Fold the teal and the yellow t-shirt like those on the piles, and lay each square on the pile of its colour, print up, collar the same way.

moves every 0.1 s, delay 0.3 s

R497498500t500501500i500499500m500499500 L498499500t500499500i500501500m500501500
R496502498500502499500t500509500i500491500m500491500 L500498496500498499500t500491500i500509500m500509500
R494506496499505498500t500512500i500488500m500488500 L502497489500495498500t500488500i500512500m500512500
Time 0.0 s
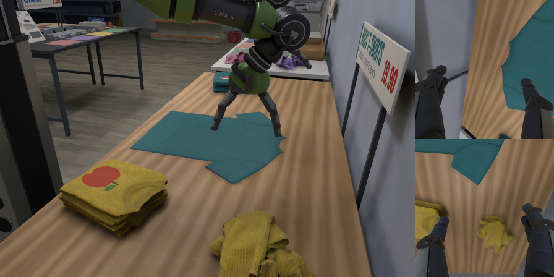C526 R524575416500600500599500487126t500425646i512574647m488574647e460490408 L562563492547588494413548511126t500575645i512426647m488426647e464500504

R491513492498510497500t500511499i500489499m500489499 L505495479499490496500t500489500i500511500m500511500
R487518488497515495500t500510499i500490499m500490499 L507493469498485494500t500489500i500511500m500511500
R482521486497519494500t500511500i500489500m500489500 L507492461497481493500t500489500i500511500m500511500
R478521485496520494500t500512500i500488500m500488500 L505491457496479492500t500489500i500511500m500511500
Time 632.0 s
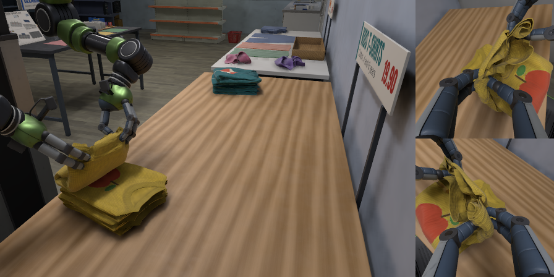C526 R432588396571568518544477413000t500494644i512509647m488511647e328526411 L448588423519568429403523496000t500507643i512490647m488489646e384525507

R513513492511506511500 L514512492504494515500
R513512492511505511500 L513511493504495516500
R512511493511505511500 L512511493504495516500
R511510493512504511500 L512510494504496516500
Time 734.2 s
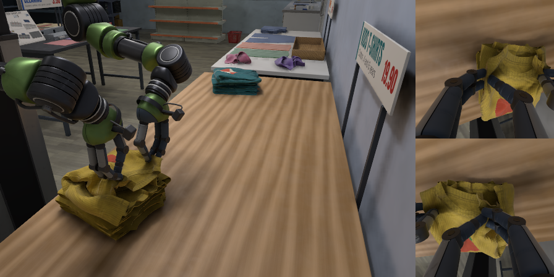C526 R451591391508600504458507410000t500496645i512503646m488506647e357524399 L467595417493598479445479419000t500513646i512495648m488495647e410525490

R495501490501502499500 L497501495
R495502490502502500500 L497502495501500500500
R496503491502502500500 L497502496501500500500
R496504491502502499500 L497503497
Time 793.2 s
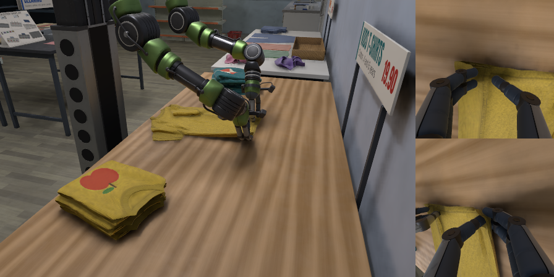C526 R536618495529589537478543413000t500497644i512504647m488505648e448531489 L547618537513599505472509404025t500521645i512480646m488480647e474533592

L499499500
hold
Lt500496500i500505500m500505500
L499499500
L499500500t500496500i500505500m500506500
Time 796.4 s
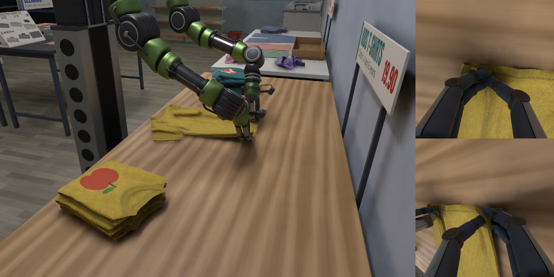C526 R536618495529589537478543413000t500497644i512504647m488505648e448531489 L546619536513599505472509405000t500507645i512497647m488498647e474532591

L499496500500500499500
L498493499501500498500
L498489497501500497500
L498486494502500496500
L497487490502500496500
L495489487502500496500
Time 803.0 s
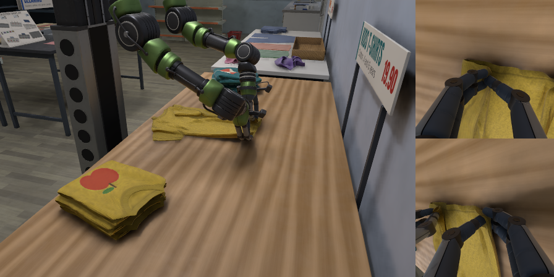C526 R536618495529589537478543413000t500497644i512504647m488505648e448531489 L544615526523596516474522406000t500507645i512497647m488498647e472532585

hold
Lm500526484
hold
hold
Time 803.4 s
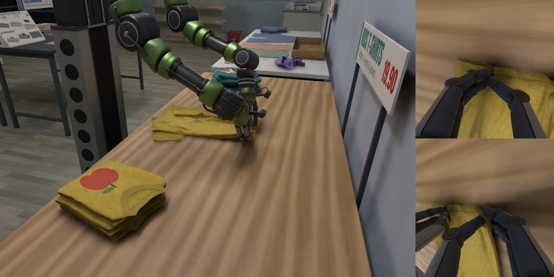C526 R536618495529589537478543413000t500497644i512504647m488505648e448531489 L544618524524595518474524407000t500507645i512497647m488498647e473531584

L500499500t500472481i500522486m500522486
Lt500488492i500506494m500505494
L499498499t500509499i500487499m500486499
L499497499t500517501i500481500m500481500
L499496499t500520503i500479502m500478502
L499496499t500512501i500488501m500487501
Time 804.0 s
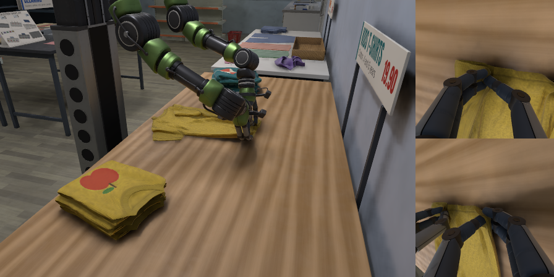C526 R536618495529589537478543413000t500497644i512504647m488505648e448531489 L544618524524595518474524407000t500507643i512494645m488495645e473531584

L498495499t500504501i500496501m500495501
L498494500
L498487501497500501500t500499500i500501500m500501500
L497480504494500502500
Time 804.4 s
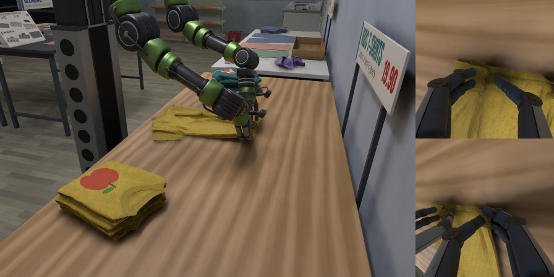C526 R536618495529589537478543413000t500497644i512504647m488505648e448531489 L543617524524595518474524407032t500525645i512476646m488476646e473531584

L494470508490501503500
L488463514487502504500
L480462519486502504500
L472465524486502503500
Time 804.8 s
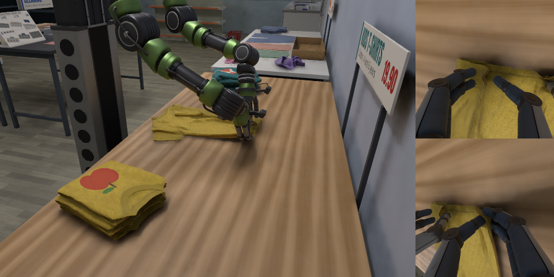C526 R536618495529588537478543413000t500497644i512504647m488505648e448531489 L543612524522597513473519405030t500524645i512477647m488477647e470533587

L466470526488502502500
L463474527489503502500
L460478526491503501500
L459483526492502501500
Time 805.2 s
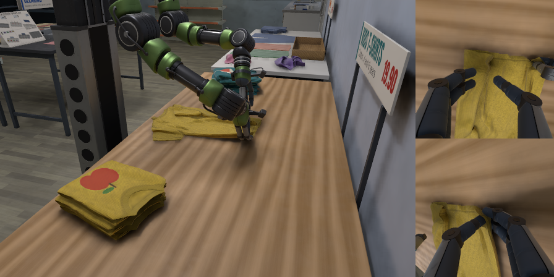C526 R536618495529588537478543413000t500497644i512504647m488505648e448531489 L535600530519598497471503404030t500524645i512477647m488477646e459538599

L456487525493502501500
L455491524495502501500
L453495523496502501500
L453498521
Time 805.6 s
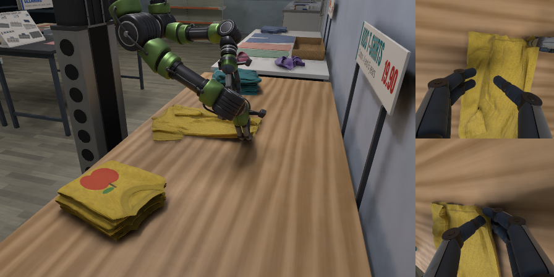C526 R536618495529588537478543413000t500497644i512504647m488505648e448531489 L522594538518598487468493406030t500524645i512477647m488477646e445541609

L452500520498502501500
L452501519
L452502518499502502500
L451503517
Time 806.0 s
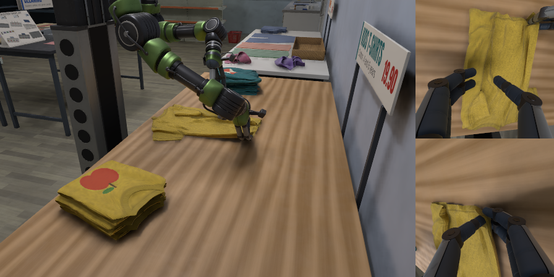C526 R536618495529588537478543413000t500497644i512504647m488505648e448531489 L507593545517597483466489407030t500524645i512477647m488477646e431541618

L451504516500502502500
L452504515500501502500
L459504513500501502500
L468504510
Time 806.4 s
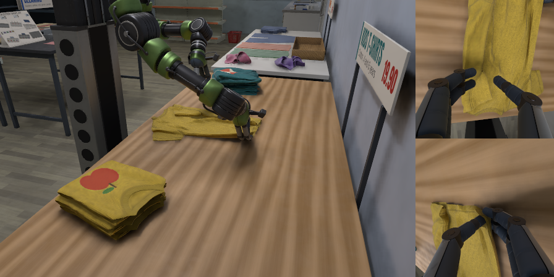C526 R536618495529589537478543413000t500497644i512504647m488505648e449531489 L491594550515597482465488407030t500524645i512477647m488477646e419538627

L480503506500501501500
hold
hold
hold
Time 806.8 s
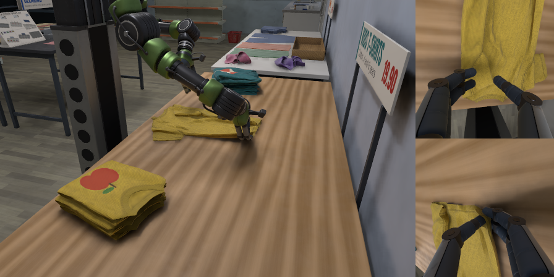C526 R536618495529589537478543413000t500497644i512504647m488505648e449531489 L479595554513597482464488408030t500524645i512477647m488477646e412534635

hold
R499499501501500500500 L497500494
R499499501502500500500 L494501487501499500500
R499499500503500500500 L492502476
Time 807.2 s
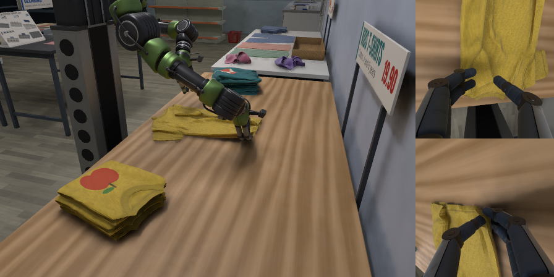C526 R536618495529589537478543413000t500497644i512504647m488505648e449531489 L479595554513598482463487408030t500524645i512477647m488477646e412534635

R499499500504500499500 L490503469502498501500
R500499499504499499500 L489504463502498501500
R499499499505499499500 L487504461502497502500
R499499499505499499500 L487505460
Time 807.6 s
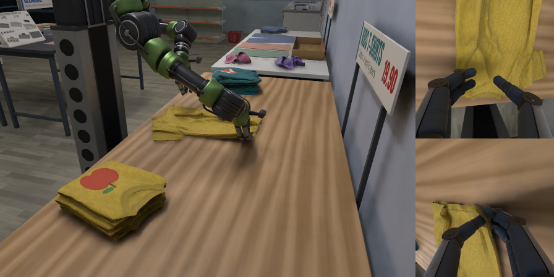C526 R536618495529587539478546414000t500497644i512504647m488505648e450530488 L477596548513598483465489407030t500524645i512477647m488477646e417535636

R499499500505500499500 L487505461501498501500
R499499500504500500500 L487506461502498501500
R499499501503500500500 L486507462502498501500
R499499500502499500500 L487508461502497502500
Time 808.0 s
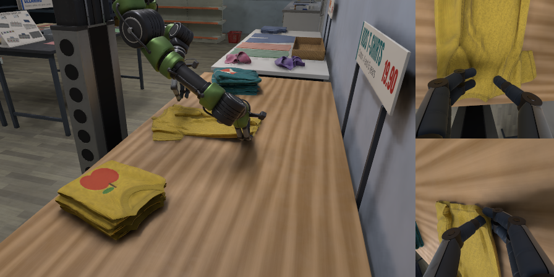C526 R536618495530585544479551416000t500497644i512504647m488505648e453527485 L473598535511598486467490406030t500524645i512477647m488477646e427538633

L487510462502498502500
L488512462503498502500
R499499501501500500500 L488514463503498501500
R499499501500500500500 L488516464503498501500
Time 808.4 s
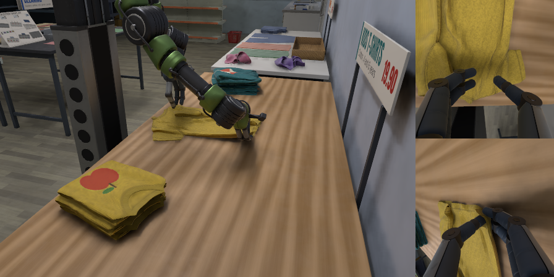C526 R536618495529583547480553418000t500497644i512504647m488505648e456525483 L469601522510599489470493405030t500524645i512477647m488477646e435540624

L488517465503498501500
L488519466504498502500
R499499501499500500500 L489520468504498502500
L491518473
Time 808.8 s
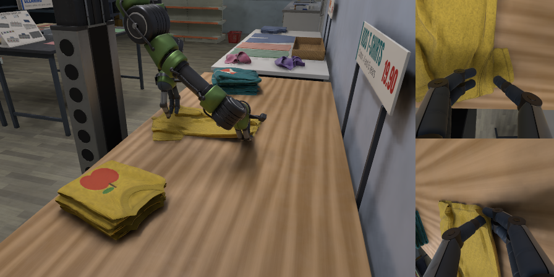C526 R536618495529583547480554418000t500497644i512504647m488505648e457525483 L466606510509599493472496404030t500524645i512477647m488477646e440541613

L493514479502499501500
L495508488
hold
hold
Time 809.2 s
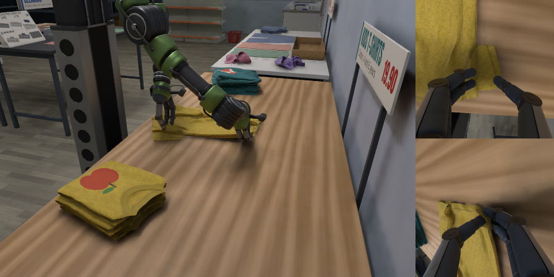C526 R536618495529584546480553418000t500497644i512504647m488505648e456525483 L463612500507600497474499403030t500524645i512477647m488477646e443541602

hold
hold
hold
R499498502
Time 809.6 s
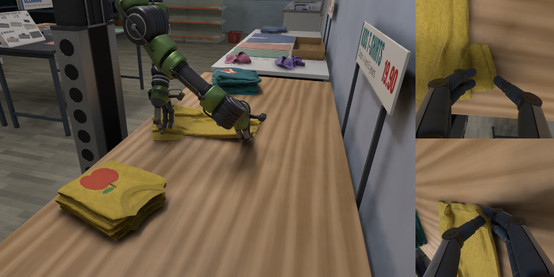C526 R536618495529584546480553418000t500497644i512504647m488505648e456525483 L462613499507600498474500403030t500524645i512477647m488477646e443540600

hold
hold
hold
hold
L499501498501500500500
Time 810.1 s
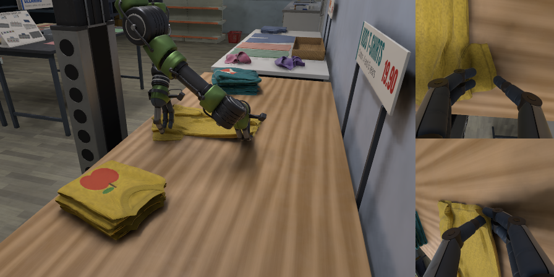C526 R536618495529584546480553418000t500497644i512504647m488505648e455526484 L462613499507600498474500403030t500524645i512477647m488477646e443540600

L498504495502499499500
L496507492503499499500
L495510490504498499500
L495513491503499499500
L497515495502499499500
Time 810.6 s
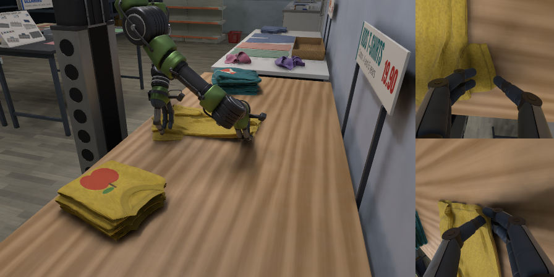C526 R536618495529584546480553418000t500497644i512504647m488505648e455526484 L462614498507600500475502403030t500524645i512477647m488477646e443540597

L498514499
L499511501
hold
L500503501
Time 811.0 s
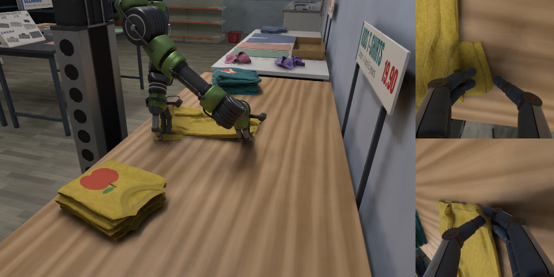C526 R536618495529584546480553418000t500497644i512504647m488505648e455526484 L461619495508600503476505403030t500524645i512477647m488477646e444539593

hold
hold
hold
L500502503t500496500i500505500m500505500
L500502504
